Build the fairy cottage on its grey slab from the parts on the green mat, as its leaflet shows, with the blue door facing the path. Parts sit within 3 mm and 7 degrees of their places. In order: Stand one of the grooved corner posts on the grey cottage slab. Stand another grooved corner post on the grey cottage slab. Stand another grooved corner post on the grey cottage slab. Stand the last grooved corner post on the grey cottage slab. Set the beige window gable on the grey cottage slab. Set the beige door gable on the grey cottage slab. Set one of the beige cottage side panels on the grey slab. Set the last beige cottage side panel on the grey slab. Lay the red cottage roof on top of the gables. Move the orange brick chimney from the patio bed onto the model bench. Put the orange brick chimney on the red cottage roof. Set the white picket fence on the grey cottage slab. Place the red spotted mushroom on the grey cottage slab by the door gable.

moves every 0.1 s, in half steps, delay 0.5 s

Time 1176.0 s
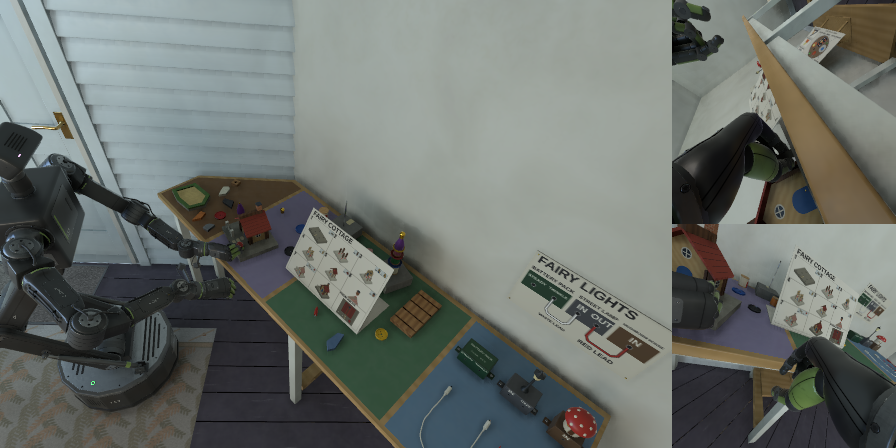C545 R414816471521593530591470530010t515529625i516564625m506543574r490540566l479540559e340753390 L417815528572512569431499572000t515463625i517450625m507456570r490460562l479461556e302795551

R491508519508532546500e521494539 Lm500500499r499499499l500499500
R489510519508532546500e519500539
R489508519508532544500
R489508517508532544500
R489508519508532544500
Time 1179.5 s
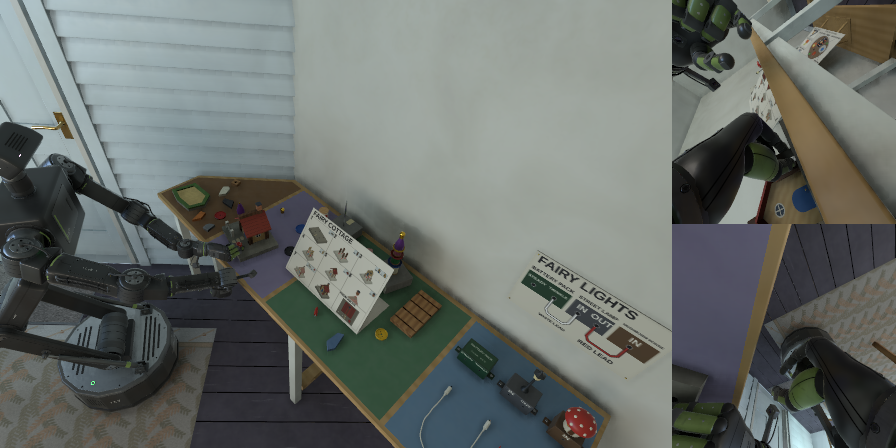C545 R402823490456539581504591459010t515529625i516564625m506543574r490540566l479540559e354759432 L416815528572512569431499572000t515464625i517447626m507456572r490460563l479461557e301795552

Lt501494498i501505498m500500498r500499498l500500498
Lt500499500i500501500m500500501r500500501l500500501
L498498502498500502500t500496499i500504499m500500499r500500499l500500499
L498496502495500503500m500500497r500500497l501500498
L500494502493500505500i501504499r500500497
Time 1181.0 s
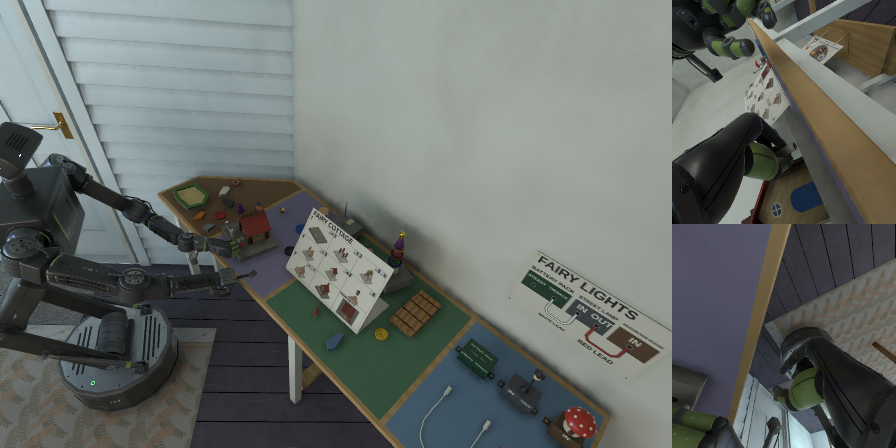C545 R402824490456539581504591459010t515529625i516564625m506543574r490540566l479540559e354759432 L417813529570525567431500572000t515459623i517447625m507456566r490459559l479460554e302794554

L501500504
hold
hold
hold
hold
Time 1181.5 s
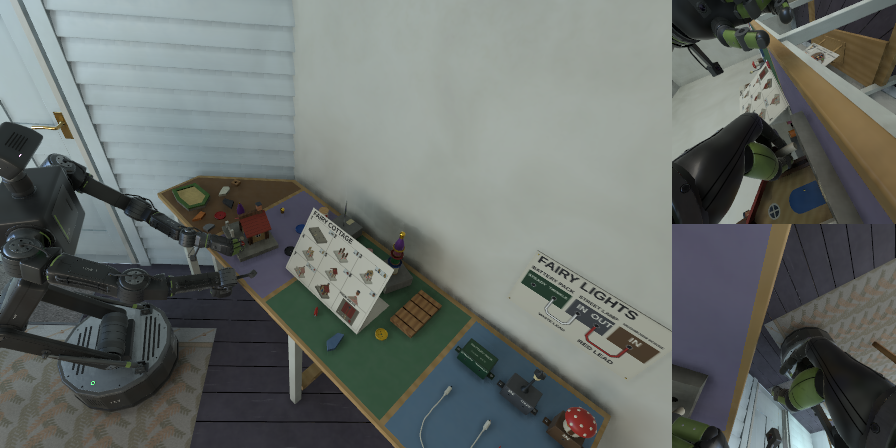C545 R402824490456539581504591459010t515529625i516564625m506543574r490540566l479540559e354759432 L418812529568534565431500572000t515459623i517447625m507456566r490458558l478459553e304792555

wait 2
L500500502500500498500
L502502502
L504504503503500494500
L503502505505500493500
L503504505505500493500
L505504505505500493500
L506504503503500492500
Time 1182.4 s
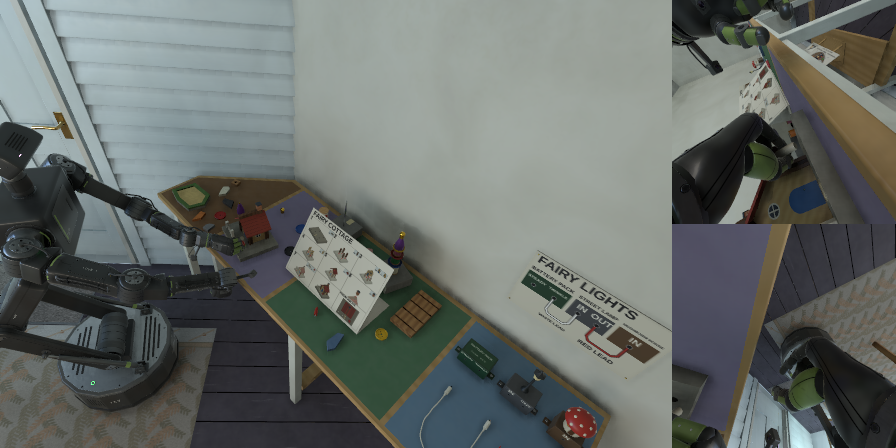C545 R402824490456539581504591459010t515529625i516564625m506543574r490540566l479540559e354759432 L418812530568534565431500572000t515459623i517447625m507456566r490458558l478459553e304792555

L504504503503500492500
L500506502503500494500
L498506502503500496500
L498506502
L498504502500500498500
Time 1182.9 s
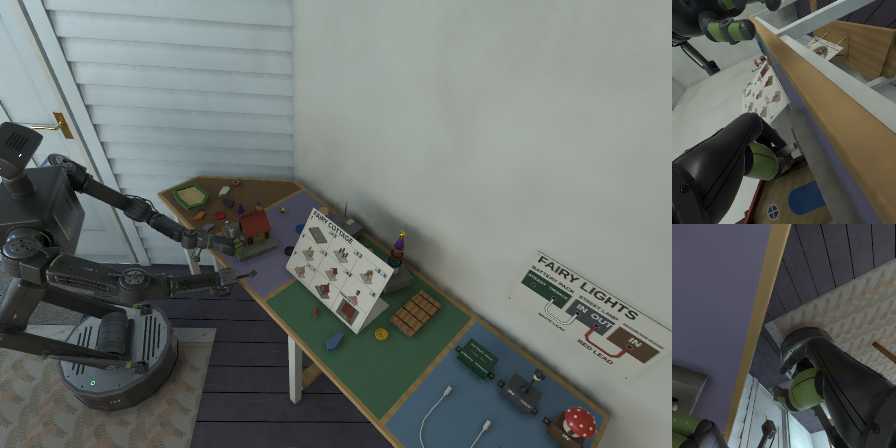C545 R402824490456539581504591459010t515529625i516564625m506543574r490540566l479540559e354759432 L420813531570527566431501572000t515459623i517447625m507456566r490458558l478459553e304792554

L498504502
hold
hold
hold
hold
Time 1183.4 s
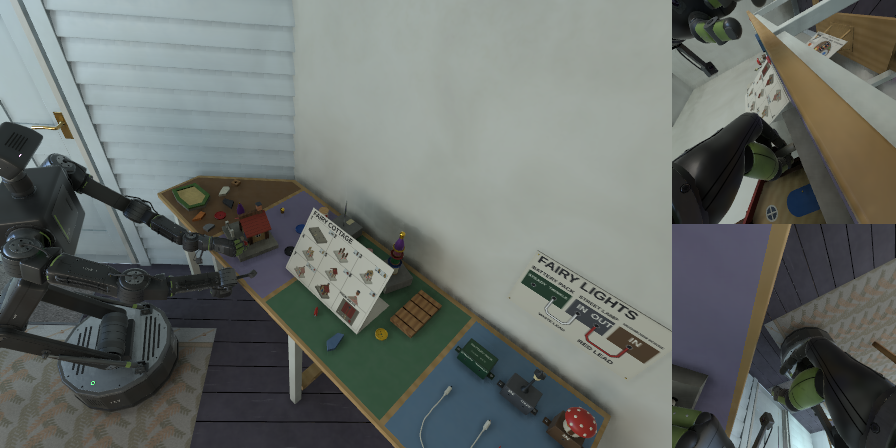C545 R402824490456539581504591459010t515529625i516564625m506543574r490540566l479540559e354759432 L421814531571523567431503572000t515459623i517447625m507456566r490458558l478459553e304793552

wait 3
L498502500503500496500
L498504500505500495500
L496506499507500493500e502496498
L496504497507500491500
L496504499507500491500e506494503
L494506499
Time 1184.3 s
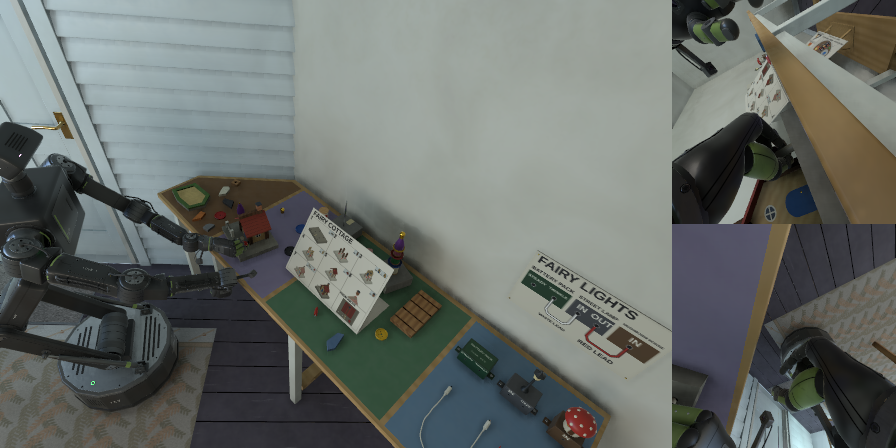C545 R402824490456539581504591459010t515529625i516564625m506543574r490540566l479540559e354759432 L421814531571522567431503572000t515459623i517447625m507456566r490458558l478459553e304793552

L494502501
L494504499
L494504499
L494504499
L494504499l500500501
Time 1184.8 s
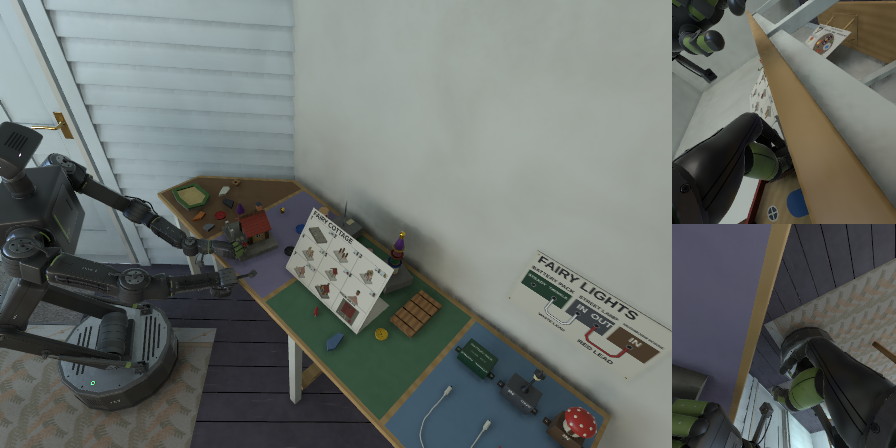C545 R402824490456539581504591459010t515529625i516564625m506543574r490540566l479540559e354759433 L420815531572513568431503572000t515459623i517447625m507456566r490458558l478459553e304793552

hold
L496504499
L496506499
L496506499
L496504499t500497499m500500501
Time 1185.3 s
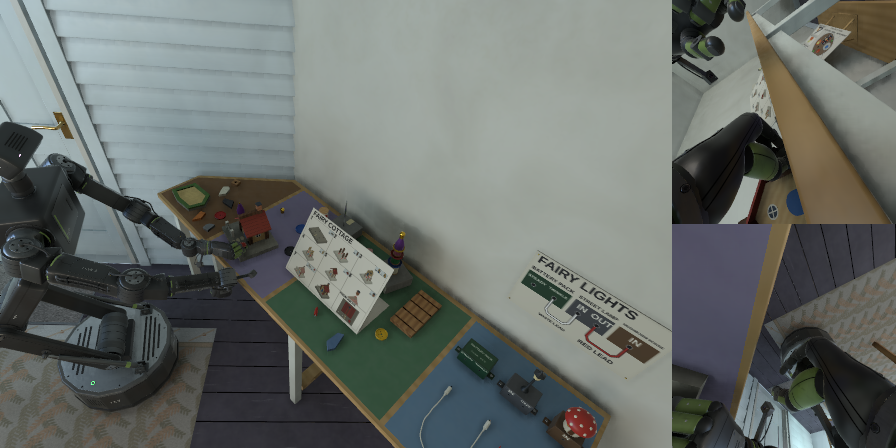C545 R402824490456539581504591459010t515529625i516564625m506543574r490540566l479540559e354759432 L419816530572513568431503572000t515459623i517447625m507456566r490458558l478459553e303793552

hold
hold
L498502502
hold
hold
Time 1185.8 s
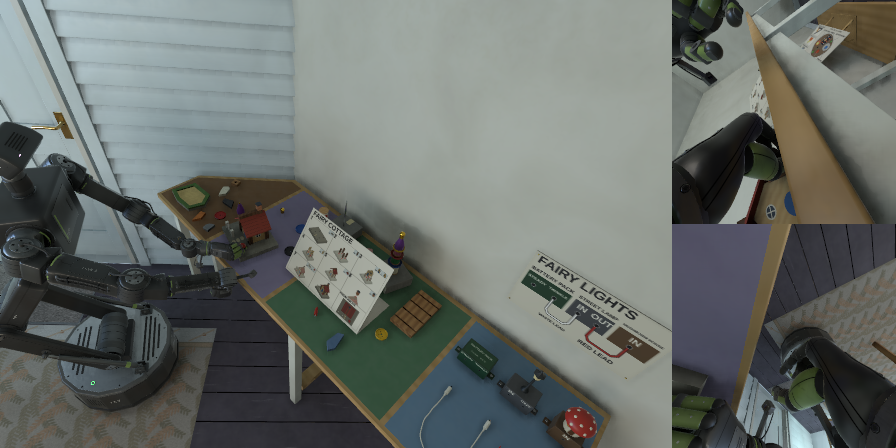C545 R402824490456539581504591459010t515529625i516564625m506543574r490540566l479540559e354759432 L419817530572513568431503572000t515459623i517447625m507456566r490458558l478459554e303794552

Lr500500501
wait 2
L496500499
hold
L496500497
L494500497t500498499i500502499
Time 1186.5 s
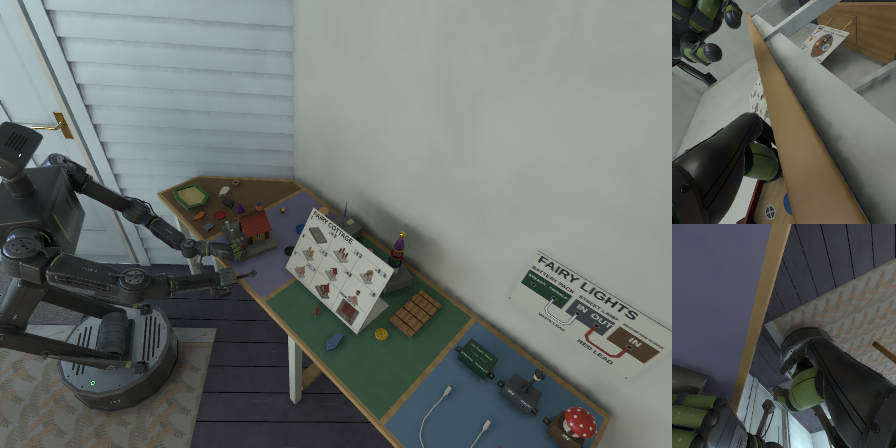C545 R402824490456539581504591459010t515529625i516564625m506543574r490540566l479540559e354759432 L419817530572513568431503572000t515459623i517447625m507456566r490458559l478459554e303794552

Lt500499500i500501500
Lt500501500i500499500
Lt500502500i500498500
hold
Lm500500501r500500501l500500501
Lt500505500i499495500m500501503r500501503l500500502
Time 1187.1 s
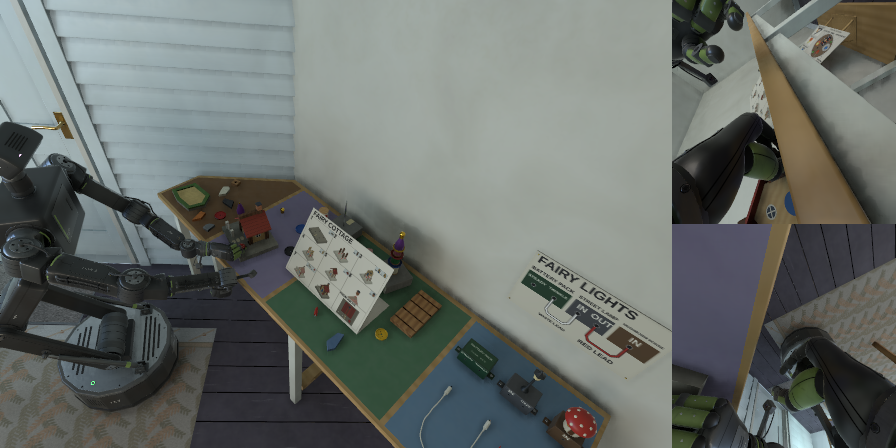C545 R402824490456539581504591459010t515529625i516564625m506543574r490540566l479540559e354759432 L418817529572513568431503572000t515459623i517447625m507456566r490458559l478459554e302794552

L496502499t500505501m500502504r500502503l500500503
L494502497t500508501i499493501m500501504r500502503l500500502
L494500497r500501503l500500502
L494500497t500507500i499494500m500500502
L494500497m499500502r500499502l501501503
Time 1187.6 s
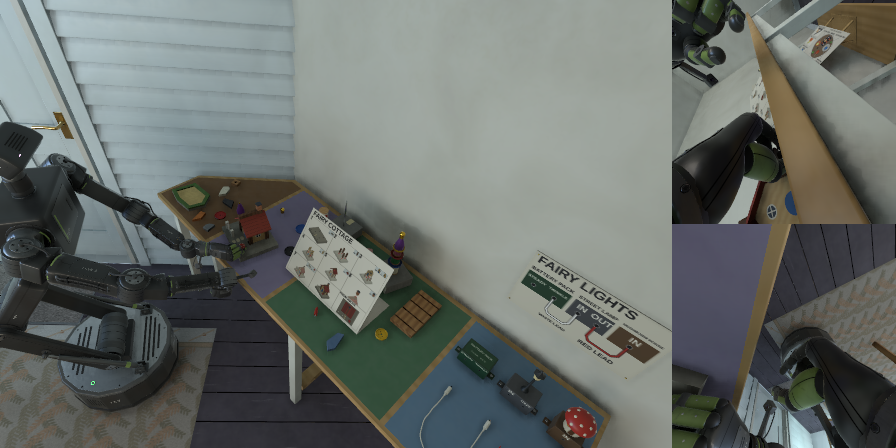C545 R402824490456539581504591459010t515529625i516564625m506543574r490540566l479540559e354759432 L418817529572513568431503572000t515461623i517445625m507456567r490458560l478459554e302794552

L493502495t500504500i499495500m499499502r500499502
L491500495t501504500i500496500
L491500495t500506500i500494500m500499501
L489500494t500505500i500495500
L487500490t500505500i500495500
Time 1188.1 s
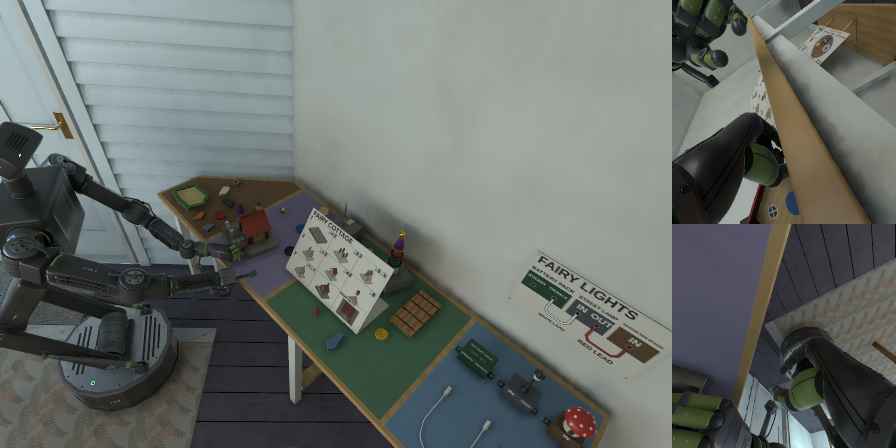C545 R402824490456539581504591459010t515529625i516564625m506543574r490540566l479540559e354759432 L417817529572513568431503572008t515470624i516437625m507457572r490460564l478460557e302794552

L484498488i500497500
L482494487498500502500
L475486490491500509500
L473476492486498516500
L468464495481500521500e496498526
